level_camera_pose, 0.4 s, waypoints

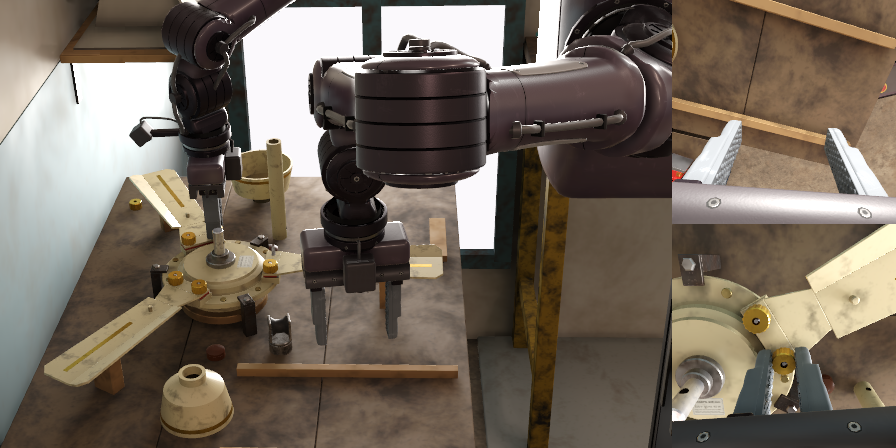R -195 783 1346, 0 100 0, -3 0 100, 18. L 0 718 1000, 0 100 1, 99 0 12, 67. Base. Camera 861, -2 50 86, 100 3 0
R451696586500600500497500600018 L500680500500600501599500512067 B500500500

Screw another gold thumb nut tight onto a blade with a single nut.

R451696586501600500571500570010
